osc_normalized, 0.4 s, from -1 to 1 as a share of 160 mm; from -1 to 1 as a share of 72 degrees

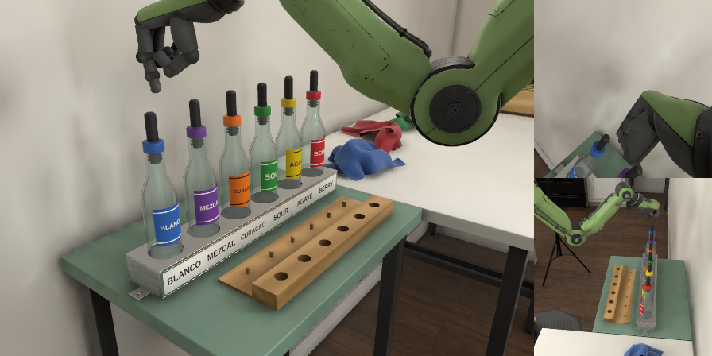R 651 -152 1120, 23 6 -97, 97 -8 22, 0, tips 21 44 81, 18 46 124, 6 43 75, -10 41 67. Base. Camera 330 396 1237, 27 -88 -38, -96 -29 -1

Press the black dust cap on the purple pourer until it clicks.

[-0.137, -0.337, -0.014, 0.000, -0.002, -0.112, 1.00, 0.000, 0.000, 0.000, 0.000, 0.000, 0.000, 0.000, 0.000, 0.000, 0.000, 0.000, 0.000, 0.000, 0.000, 0.000]
